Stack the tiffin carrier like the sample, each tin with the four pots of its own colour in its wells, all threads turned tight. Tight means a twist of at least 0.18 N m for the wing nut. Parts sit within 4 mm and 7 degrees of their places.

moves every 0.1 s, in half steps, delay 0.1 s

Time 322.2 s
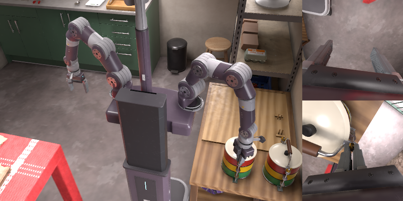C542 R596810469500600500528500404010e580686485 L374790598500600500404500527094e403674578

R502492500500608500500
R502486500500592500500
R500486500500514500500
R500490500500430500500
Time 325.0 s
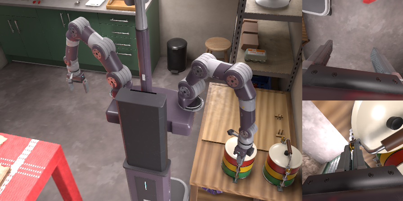C542 R596810469500600500575500566010e580686484 L374790598500600500404500527094e403674578

R500500500500606498500
R500500500500608498500
R500500500500606500500
R500500500500606500500
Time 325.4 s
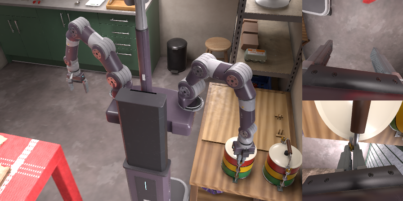C542 R596810469500600500600500491010e580686484 L374790598500600500404500527094e403674578

R500500500500606500500
R500500500500608500500
R500500500500608498500
R500500500500608498500
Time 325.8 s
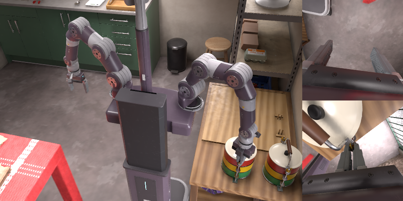C542 R596810469500600500555500417010e580686484 L374790598500600500404500527094e403674578

R500500502500606500500
R502500502500606500500
R502494500500606500500
R502488500500590500500
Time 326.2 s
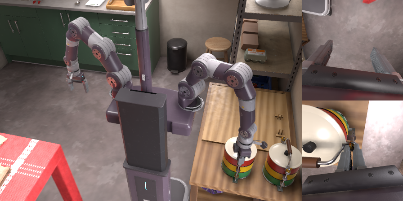C542 R596809469500600500478500402010e580686484 L374790598500600500404500527094e403674578

R502486500500514500500
R500488502500432500500
R500494502500390500500
R500498500500382500500
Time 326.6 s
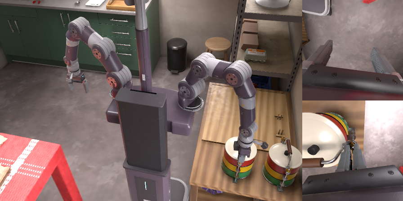C542 R596807469500600500497500400010e579684485 L374790598500600500404500527094e403674578

R500500500500382500500
R500500502498380500500
R500498502498380500500
R500498502500382502500
